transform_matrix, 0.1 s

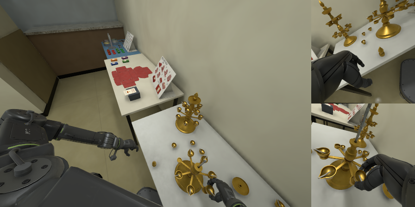R 255 -200 892, 0 25 -97, 100 2 0, 30, tips 12 15 105, 20 58 106, 5 57 105, -9 36 47, -18 35 43. L 305 235 828, -15 -16 -98, -74 68 0, 25, tips 13 -13 105, 13 -66 105, 5 -37 62, -9 -34 55, -18 -33 49. Base. Camera 128 26 1512, 66 22 -72, 32 -95 0
right matrix: -0.017 1.000 -0.004 0.255 0.968 0.018 0.250 -0.200 0.250 0.000 -0.968 0.892; gripper: 0.030; thumb: 0.012 0.015 0.105; index: 0.020 0.058 0.106; middle: 0.005 0.057 0.105; ring: -0.009 0.036 0.047; little: -0.018 0.035 0.043
left matrix: -0.661 -0.735 -0.151 0.305 -0.718 0.678 -0.159 0.235 0.219 0.003 -0.976 0.828; gripper: 0.025; thumb: 0.013 -0.013 0.105; index: 0.013 -0.066 0.105; middle: 0.005 -0.037 0.062; ring: -0.009 -0.034 0.055; little: -0.018 -0.033 0.049
base: 0.000 0.000 0.000

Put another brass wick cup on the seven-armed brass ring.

right matrix: -0.015 1.000 -0.001 0.255 0.971 0.015 0.240 -0.193 0.240 0.002 -0.971 0.878; gripper: 0.015; thumb: 0.013 0.029 0.103; index: 0.019 0.053 0.104; middle: 0.005 0.050 0.102; little: -0.018 0.036 0.043
left matrix: -0.661 -0.735 -0.151 0.305 -0.717 0.678 -0.161 0.235 0.220 0.002 -0.975 0.828; thumb: 0.013 -0.013 0.104
